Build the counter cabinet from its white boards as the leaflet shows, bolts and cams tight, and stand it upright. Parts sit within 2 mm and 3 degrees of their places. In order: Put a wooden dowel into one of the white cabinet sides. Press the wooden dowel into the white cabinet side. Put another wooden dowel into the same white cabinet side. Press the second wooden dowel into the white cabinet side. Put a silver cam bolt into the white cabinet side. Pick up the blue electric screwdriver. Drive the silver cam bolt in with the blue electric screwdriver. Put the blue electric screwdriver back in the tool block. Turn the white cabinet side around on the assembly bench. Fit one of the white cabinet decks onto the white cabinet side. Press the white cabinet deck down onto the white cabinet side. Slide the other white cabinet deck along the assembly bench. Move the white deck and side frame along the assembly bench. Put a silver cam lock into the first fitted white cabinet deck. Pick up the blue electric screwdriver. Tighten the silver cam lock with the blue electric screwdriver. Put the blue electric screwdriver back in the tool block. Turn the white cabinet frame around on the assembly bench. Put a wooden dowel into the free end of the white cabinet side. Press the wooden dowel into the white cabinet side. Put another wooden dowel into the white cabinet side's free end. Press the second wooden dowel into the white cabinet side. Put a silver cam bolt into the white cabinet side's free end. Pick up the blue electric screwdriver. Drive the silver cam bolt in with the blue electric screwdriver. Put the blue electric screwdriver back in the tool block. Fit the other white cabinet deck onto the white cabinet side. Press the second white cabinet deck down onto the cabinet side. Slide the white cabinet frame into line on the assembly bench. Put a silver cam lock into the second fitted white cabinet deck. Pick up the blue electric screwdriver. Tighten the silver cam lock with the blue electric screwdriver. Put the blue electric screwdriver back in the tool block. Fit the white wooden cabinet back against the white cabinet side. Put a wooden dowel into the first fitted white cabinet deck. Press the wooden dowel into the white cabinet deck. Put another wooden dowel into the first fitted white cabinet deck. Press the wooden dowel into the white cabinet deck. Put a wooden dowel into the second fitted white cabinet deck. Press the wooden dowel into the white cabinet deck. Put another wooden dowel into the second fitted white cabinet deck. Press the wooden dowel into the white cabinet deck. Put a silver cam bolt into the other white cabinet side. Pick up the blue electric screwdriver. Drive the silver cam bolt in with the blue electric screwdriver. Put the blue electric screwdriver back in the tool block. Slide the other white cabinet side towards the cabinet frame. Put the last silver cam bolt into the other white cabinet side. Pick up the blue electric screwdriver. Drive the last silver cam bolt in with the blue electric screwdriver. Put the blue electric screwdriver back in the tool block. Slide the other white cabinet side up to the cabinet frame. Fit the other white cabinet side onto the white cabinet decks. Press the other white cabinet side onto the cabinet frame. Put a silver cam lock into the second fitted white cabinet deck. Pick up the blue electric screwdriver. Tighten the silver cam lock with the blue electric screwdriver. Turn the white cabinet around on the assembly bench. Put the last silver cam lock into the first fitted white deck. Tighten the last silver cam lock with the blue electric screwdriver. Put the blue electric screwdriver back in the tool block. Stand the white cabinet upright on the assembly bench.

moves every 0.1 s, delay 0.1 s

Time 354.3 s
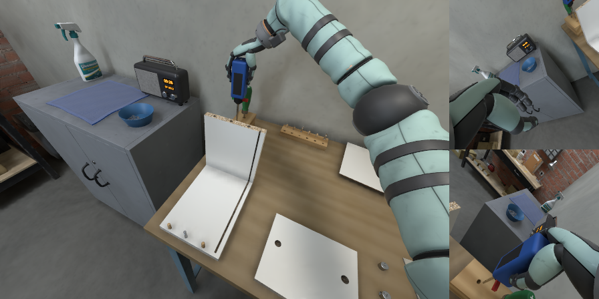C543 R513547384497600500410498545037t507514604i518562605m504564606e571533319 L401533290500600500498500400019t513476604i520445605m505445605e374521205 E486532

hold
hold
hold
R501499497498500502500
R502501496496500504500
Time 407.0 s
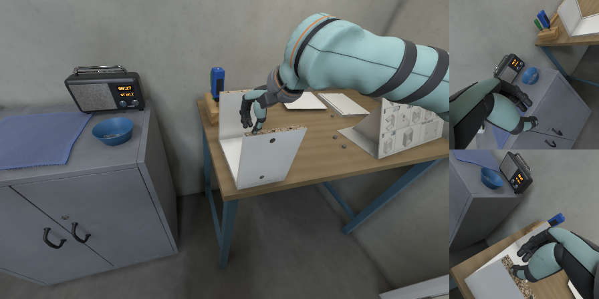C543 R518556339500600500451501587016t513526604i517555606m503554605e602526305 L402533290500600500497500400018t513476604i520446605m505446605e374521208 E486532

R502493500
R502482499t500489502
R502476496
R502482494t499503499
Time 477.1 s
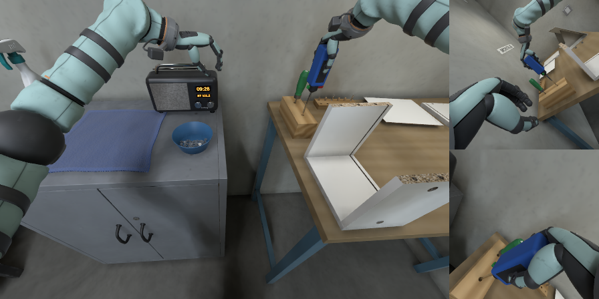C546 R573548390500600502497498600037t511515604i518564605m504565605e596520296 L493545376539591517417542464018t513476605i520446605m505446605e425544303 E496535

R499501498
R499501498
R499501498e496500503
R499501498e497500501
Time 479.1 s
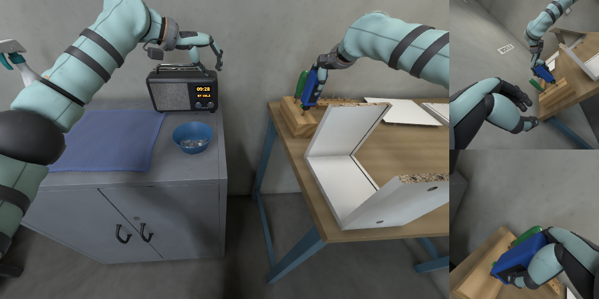C546 R573565390500600502497498600037t512515604i518564605m504565605e600527296 L493545376539591517417542464018t513476605i520446605m505446605e425544303 E496535

Rt500499500i500501500m500501500
Rt500499500i500501500m500501500
Rt500498500i500502500m500502500
Rt500498500i500502500m500502500
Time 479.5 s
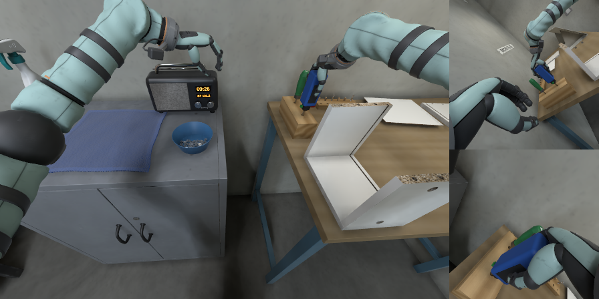C546 R573565390500600502497498600042t511512604i518566606m504567605e600526296 L493545376539591517417542464018t513476605i520446605m505446605e425544303 E496535

Rt501494500i500506500m500506500
Rt501488500i500512500m500510500
Rt501487500i499513499m500508500
Rt501493500i499507499
Rt500499500i500501500
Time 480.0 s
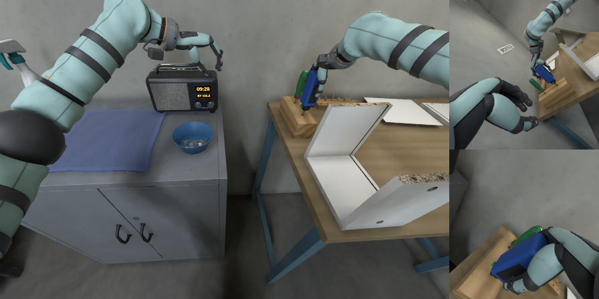C546 R573565390500600502497498600064t512501604i518578605m503576605e600526296 L493545376539591517417542464018t513476605i520446605m505446605e425544303 E496535

Rt500502500i500498500
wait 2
R499496498
R499486498
R499474498
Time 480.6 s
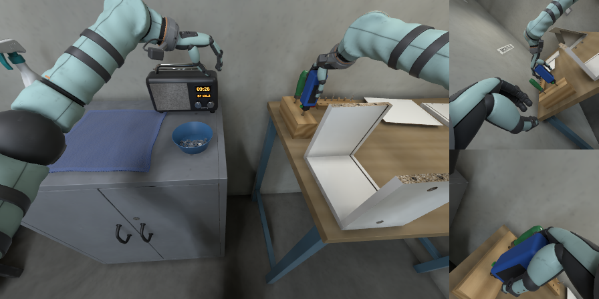C546 R573564390500600502497498600063t513502604i518577605m503576605e600526296 L493545376539591517417542464018t513476605i520446605m505446605e425544303 E496535

R499469498
R499468498
R500469499
R499471499
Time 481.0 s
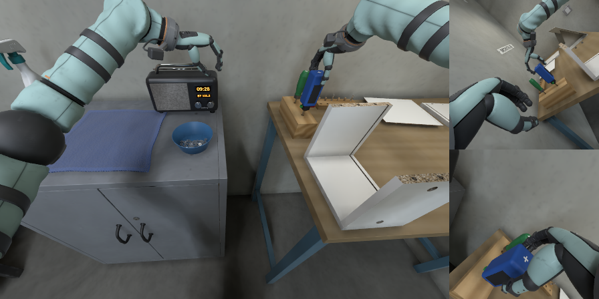C546 R573551390500600502496498600062t513502604i518577605m503576605e596521296 L493545376539591517417542464018t513476605i520446605m505446605e425544303 E496535

R499482498
hold
hold
hold
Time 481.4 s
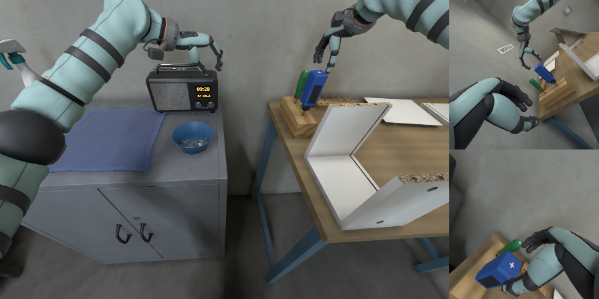C546 R573546390500600502496498600062t513502604i518577605m503576605e595520297 L493545376539591517417542464018t513476605i520446605m505446605e425544303 E496535

R499495498 L499496498
R499488497e494497502 L499489497e508496499
R499481497501500500500e493493502 L499481496501500500500e513489497
R499475496e490490503 L500475495e516480495
R499471496e486488504 L500471496e518474494
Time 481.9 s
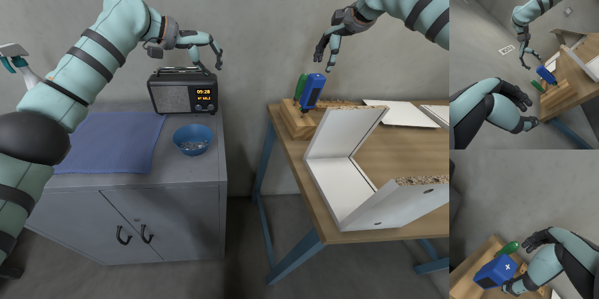C545 R573544392500600503496497600062t513502604i518577605m503576605e593521298 L493544378539590517417543464018t513476605i520446605m505446605e428543304 E496535

R499473497e484487504 L499473497e518473495
R499478499e485486503 L499478499e516474495
R499482500e487486502 L499482500e514476495
R499482499e487487502 L499482500e514476495
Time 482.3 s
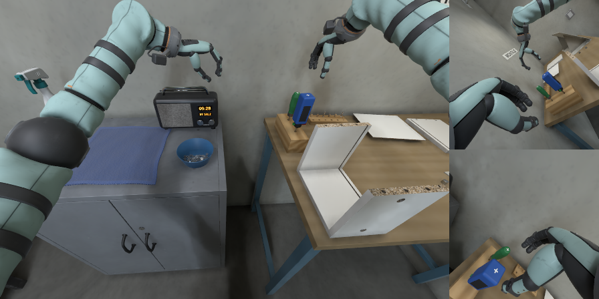C542 R572544397500600503496497600062t513502604i518577605m503576605e588525305 L493544384539590517417543464018t513476605i520446605m505446605e434543307 E496535

R499482498e487487502 L499482498e513477495
R499482498e486486502 L499482497e513475495
R499480498e484483502 L499481498e515472494
R499482498e483484502 L499481498e515470494
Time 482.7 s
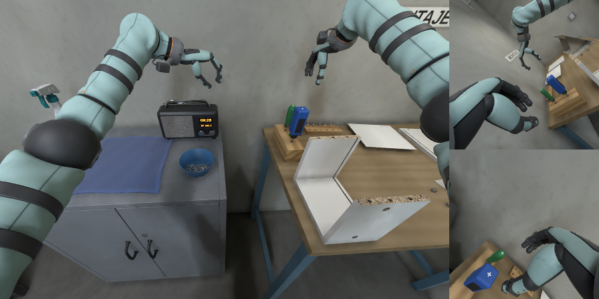C540 R572546402500600503496497600062t513502604i518577605m503576605e583527309 L492545388539590517417543464018t513476605i520446605m505446605e438542309 E496535

R498482499500500499500e481483502 L499482498e516468494
R498484499e482482501 L499483499e517466493
R499490498e485487501 L499489498e514471495
R499497498e490496503 L500497497499500500500e509483496
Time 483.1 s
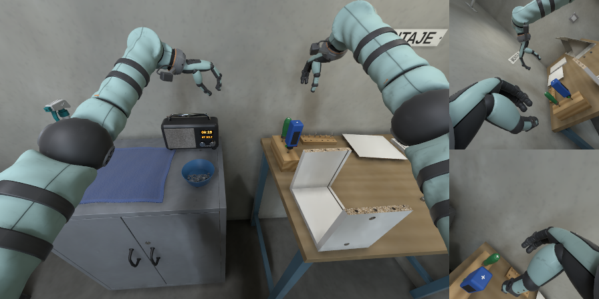C539 R572548406501600502496498600062t513502604i518577605m503576605e578531313 L492548393539590517417543464018t513476605i520446605m505446605e444539310 E496535

R499500498500500500500e492500502 Le505493498
L498500498
hold
hold
